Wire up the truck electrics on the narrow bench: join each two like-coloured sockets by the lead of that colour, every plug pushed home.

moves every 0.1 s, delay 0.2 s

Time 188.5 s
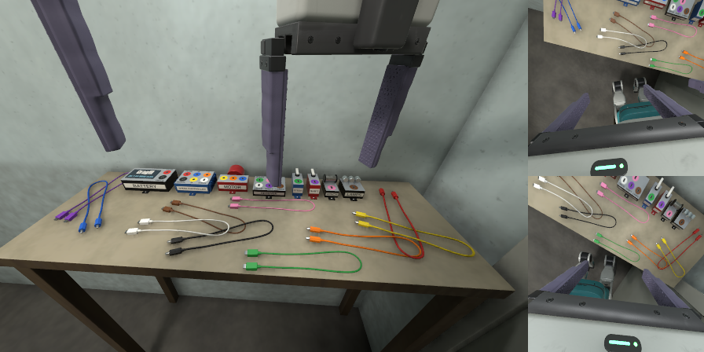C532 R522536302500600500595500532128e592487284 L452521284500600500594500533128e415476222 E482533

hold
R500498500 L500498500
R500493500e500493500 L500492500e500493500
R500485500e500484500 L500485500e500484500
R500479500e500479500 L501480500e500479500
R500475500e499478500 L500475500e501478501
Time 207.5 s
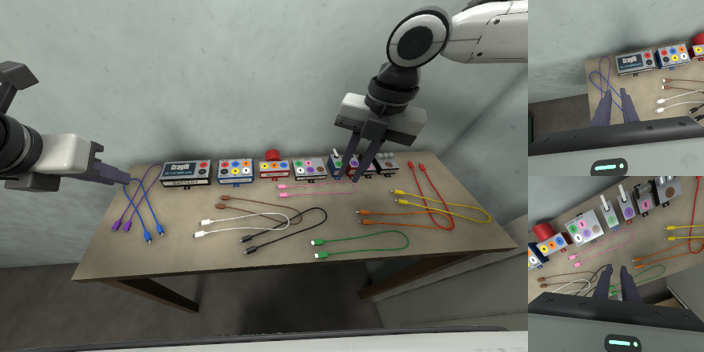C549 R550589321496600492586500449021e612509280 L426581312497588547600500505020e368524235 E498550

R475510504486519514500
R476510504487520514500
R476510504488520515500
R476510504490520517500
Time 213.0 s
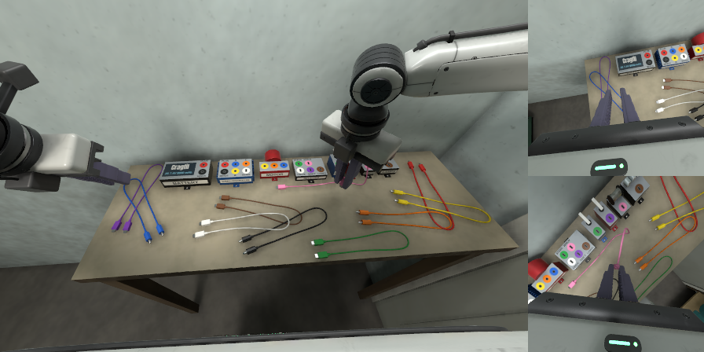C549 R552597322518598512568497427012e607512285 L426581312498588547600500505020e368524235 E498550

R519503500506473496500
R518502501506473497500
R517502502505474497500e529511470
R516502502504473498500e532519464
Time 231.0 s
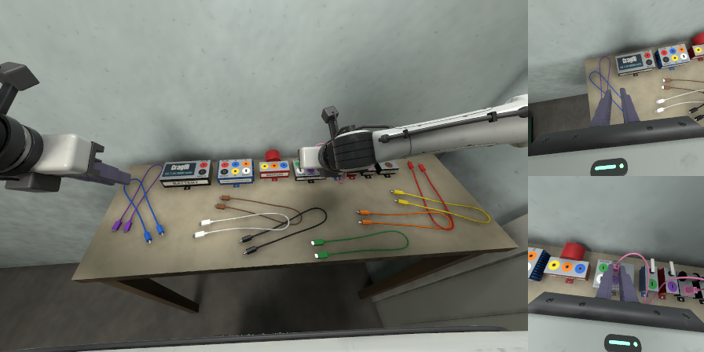C549 R537608352496576565600499507014e606525291 L426581312498588547600500505020e368524235 E498550

R500469481490508499500e495472496
R494471478484513500500
R487477476480516501500
R480487472478517503500
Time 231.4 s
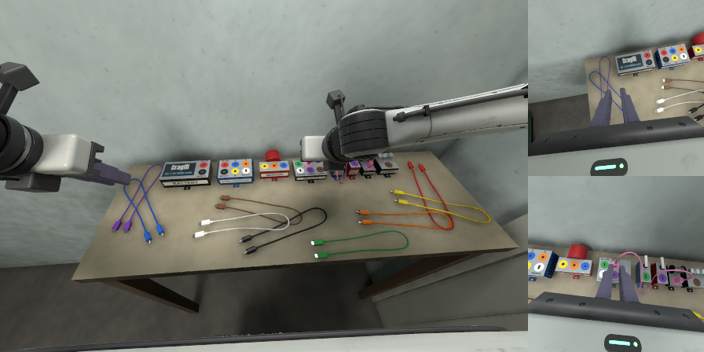C549 R537598346500580560600500501014e606518289 L426581312498588547600500505020e368524235 E498550

R475496469478517504507
R473501469479517505500
R472503470480517507500
R470503473480518509500e483506509
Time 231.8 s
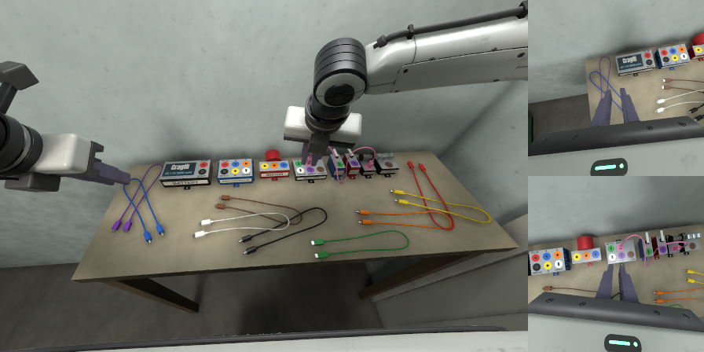C549 R530591334508595531597500476014e595512293 L426581312498588547600500505020e368524235 E498550

R468503477481517510500
R464501482482517511500
R463501486482517512500
R462501490483517513500
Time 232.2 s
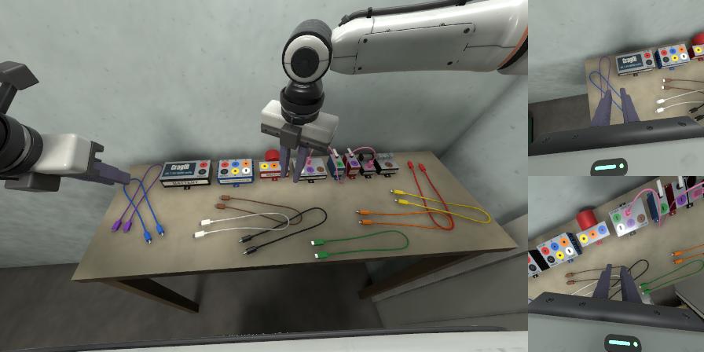C549 R516592322500600500587500451021e586515297 L426581312498588547600500505020e368524235 E498550

R461501493484517514500
R461503493486517516500
R461505491487517517500e505522502
R463507489487517518500
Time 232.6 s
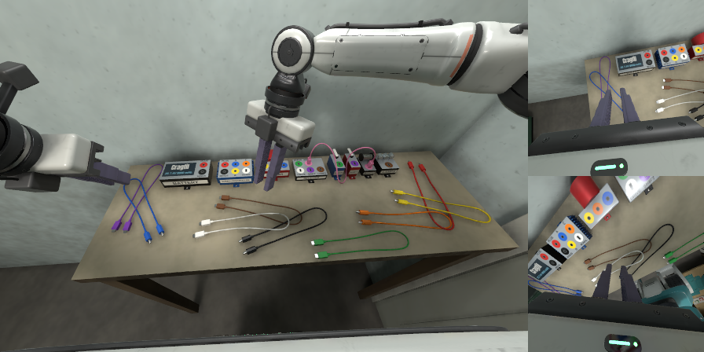C549 R499592317478595476572499430021e582523301 L426581312498588547600500505020e368524235 E498550

R465509487488518518500
R467512484490518519500
R469514484492517520500
R471518484493517520500
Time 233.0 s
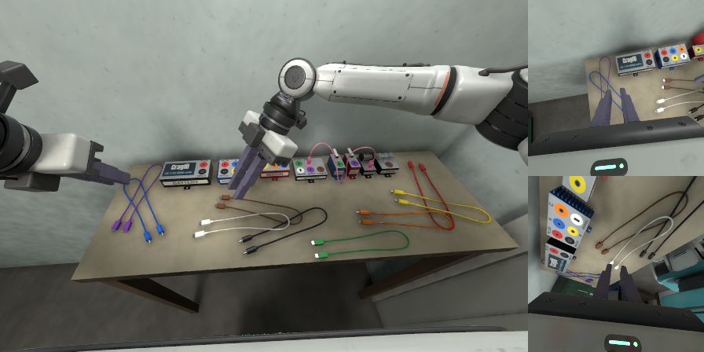C549 R483595312448579469551499414021e585535301 L426581312498588547600500505020e368524235 E498550

R474521486494516519500
R482520490496512514500
R490517495498507508500
R496511498
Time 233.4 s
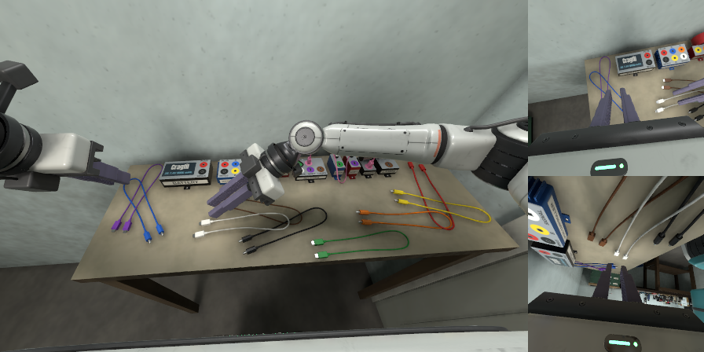C549 R470603306421557478527500404021e593551297 L426581312498588547600500505020e368524235 E498550

R499504500500501501500e500503499
Re501498500
hold
hold
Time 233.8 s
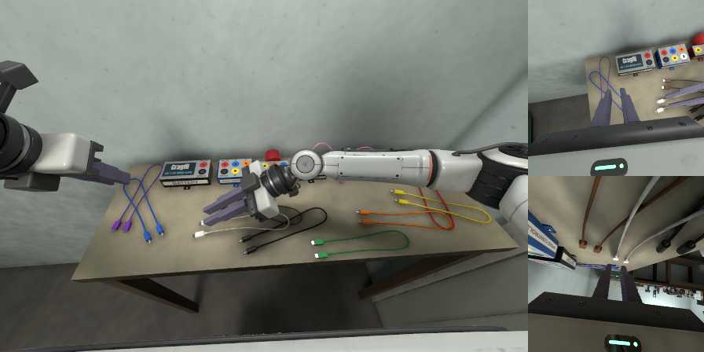C549 R467608304415550482521500402021e594558295 L426581312498588547600500505020e368524235 E498550

R497506502500499500500
R494512503
R494513502
R496510500
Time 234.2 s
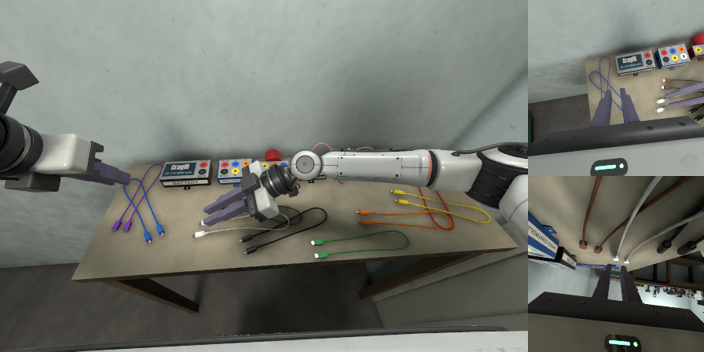C549 R467609305415550482521500402021e594558295 L426581312498588547600500505020e368524235 E498550

R498507500
R499505500
R500503500
hold
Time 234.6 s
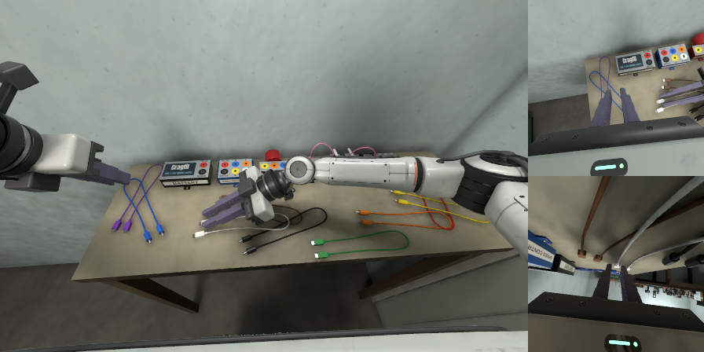C549 R465614305415550481521500402021e591562295 L426581312498588547600500505020e368524235 E498550

hold
R500500500500500500479
hold
hold
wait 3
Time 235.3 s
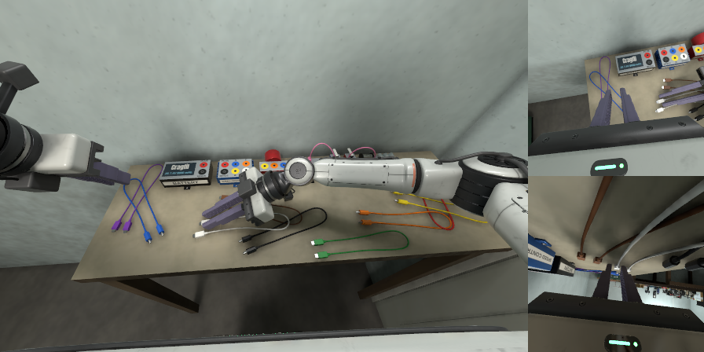C549 R465614305415550481521500402021e591562295 L426581312498588547600500505020e368524235 E498550

hold
hold
R500492500
R500483500
R500476500
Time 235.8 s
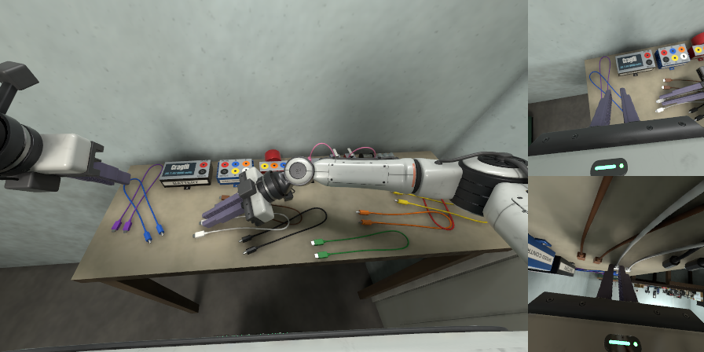C549 R465614305415550481521500402012e591562295 L426581312498588547600500505020e368524235 E498550

R500475500e503482504
R500484500e502487503
R500495500
hold
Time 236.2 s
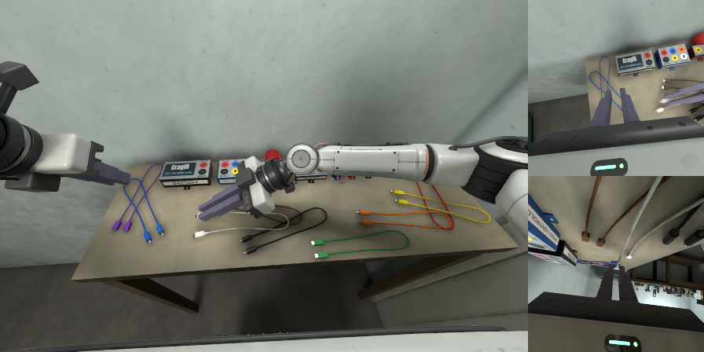C549 R465604305415550482521500402012e592556296 L426581312498588547600500505020e368524235 E498550

hold
R506498502501492496500
R512496504503485493500
R516494505504480490500
R518494504505477489500
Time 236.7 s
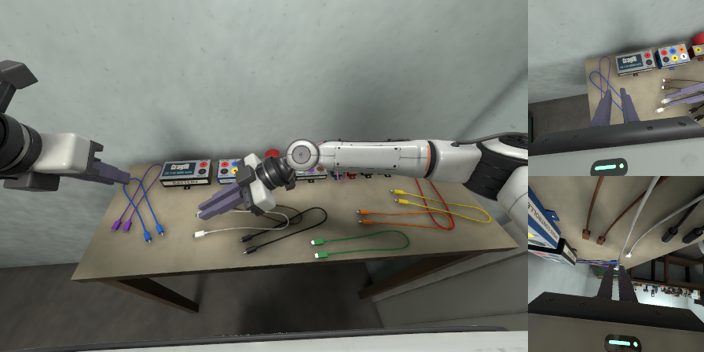C549 R466603305418552478526500403012e592554297 L426581312498588547600500505020e368524235 E498550

R519493504506475489500
R519494504507475489500
R520494505509476489500e469477509
R520494505510476490500e470476507
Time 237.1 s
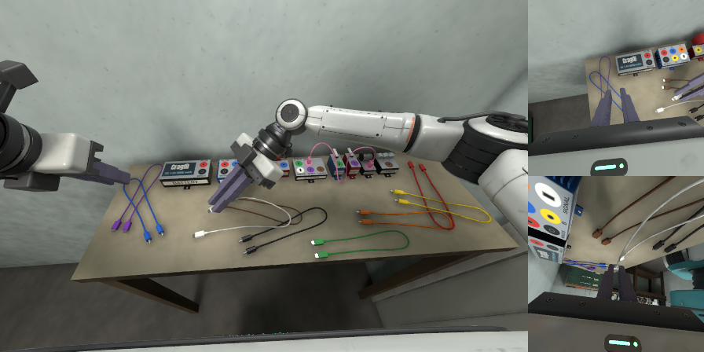C549 R473600307437565458556501417012e582549301 L426581312498588547600500505020e368524235 E498550

R521494504510476491500e475478504
R521495504510476492500
R520494505511475494500
R520495505512475495500
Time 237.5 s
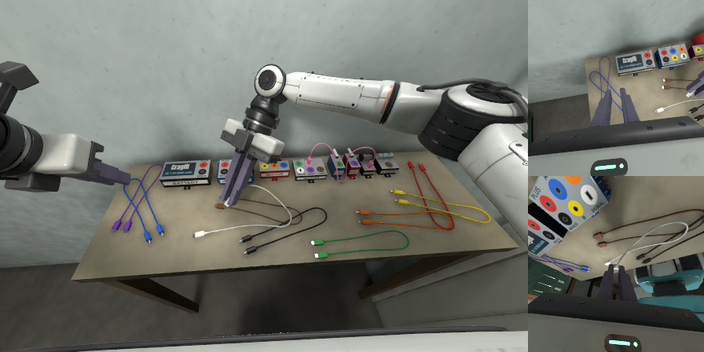C549 R482598310465579450583500444012e570539304 L426581312498588547600500505020e368524235 E498550

R521496505512476496500
R521496505512476497500
R521496505513476498500e505482498
R522497505513476499500
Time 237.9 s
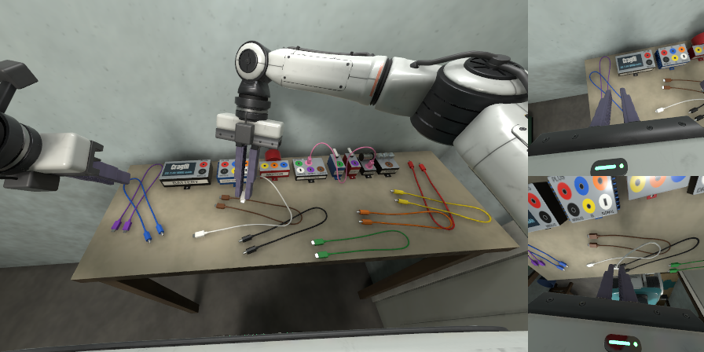C549 R491595312490590457598501478012e564532304 L426581312498588547600500505020e368524235 E498550

R522498505513476501500
R522498505512476502500
R521498506512476503500
R521498506512476504500
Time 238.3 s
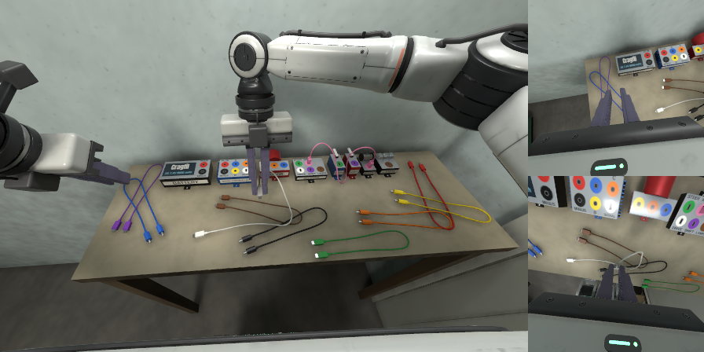C549 R501594314503597475599501515012e568526303 L426581312498588547600500505020e368524235 E498550

R522498506511476505500
R522498506510476506500e536496490
R521498508510476507500
R520498510509476508500
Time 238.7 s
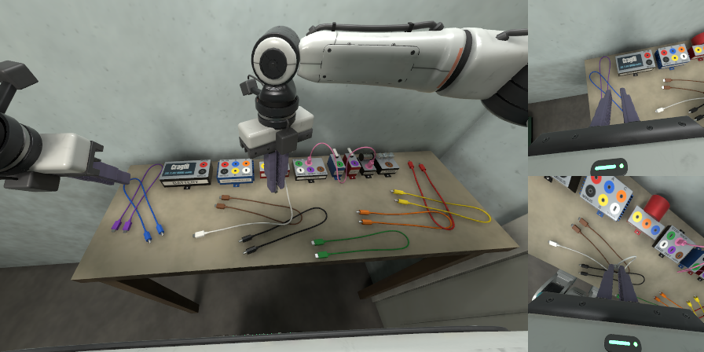C549 R510593317503600495586500551012e581524301 L426581312498588547600500505020e368524235 E498550

R518498512508476509500
R517499514507476510500
R515498517507476510500
R512498518506476511500
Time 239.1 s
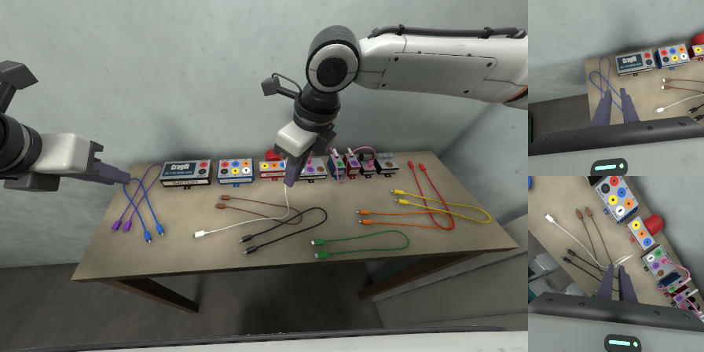C549 R519592321490599508562500579012e598526295 L426581312498588547600500505020e368524235 E498550

R510498520505476512500
R509499521504476512500e518514487
R508498521503476513500e510511492
R508499522502477512500
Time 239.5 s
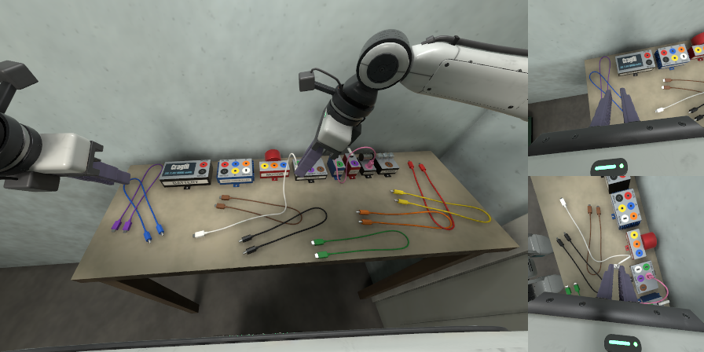C549 R525591329470595509529501596012e611533288 L426581312498588547600500505020e368524235 E498550

R510504526502482509500
R511511529501488506500
R508520522
R504527512
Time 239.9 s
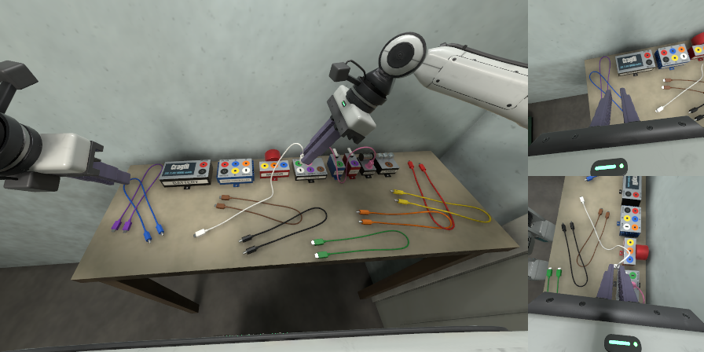C549 R529592339452588498497500600012e613538286 L426581312498588547600500505020e368524235 E498550

R502525505
R501518501
R500509500
hold
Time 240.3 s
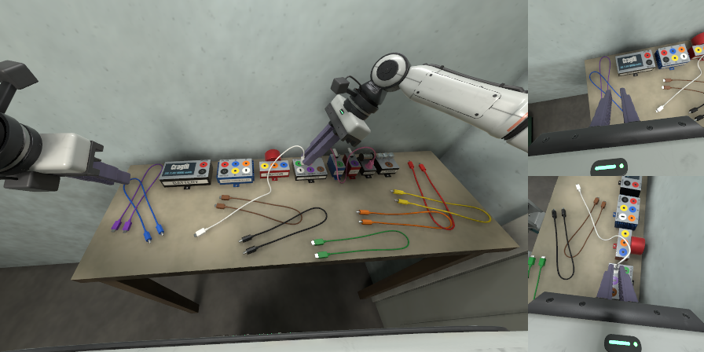C549 R531602346450587496492500600012e610544289 L426581312498588547600500505020e368524235 E498550

R500500500500499500500
hold
hold
R500504500500501500500
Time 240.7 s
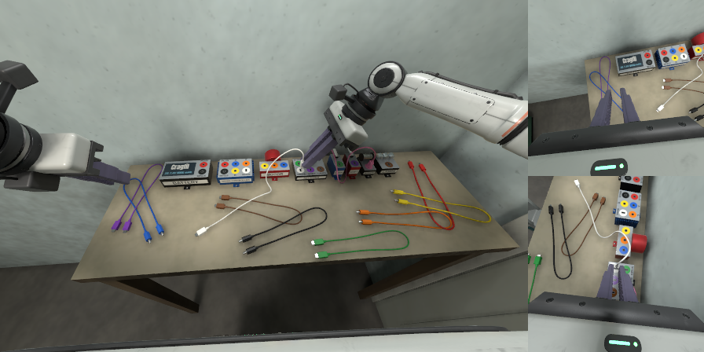C549 R531604346450587496492500600012e610545289 L426581312498588547600500505020e368524235 E498550

R499508500
R499508500
R498505500
R499503500
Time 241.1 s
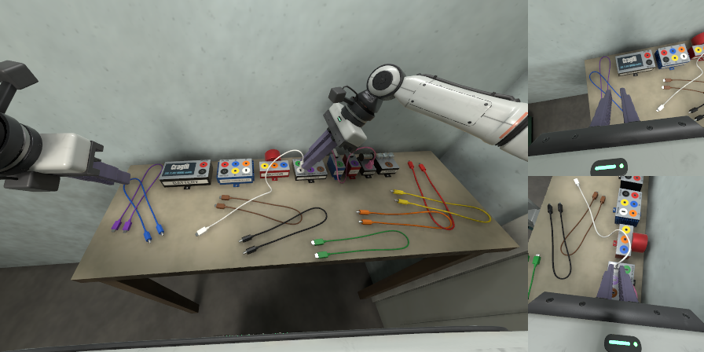C549 R531606346450587496492500600012e610546288 L426581312498588547600500505020e368524235 E498550

R500504500
R500505500
R500507500
R500512500500500500500
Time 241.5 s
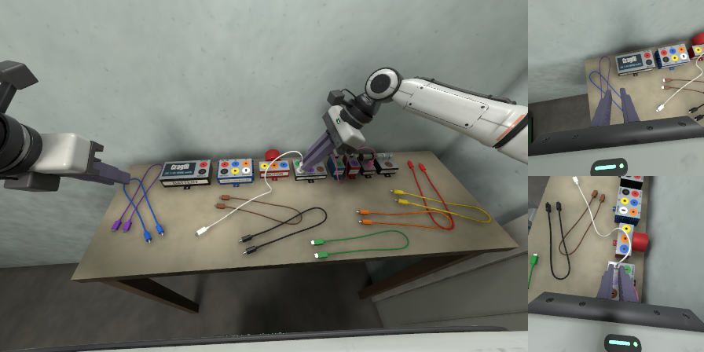C549 R531607346450587496492500600012e610546289 L426581312498588547600500505020e368524235 E498550

R500516500
R500515500e500503499
Re499498501
R500506500
